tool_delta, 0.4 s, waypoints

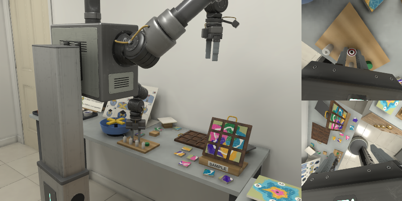R 254 77 1070, 0 100 0, 1 0 -100, 110. L -76 587 1385, 0 100 0, 100 0 -3, 27. Base. Camera 1415, 0 24 97, 100 -2 0

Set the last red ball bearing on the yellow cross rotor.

L500500462500500500474 B500500500
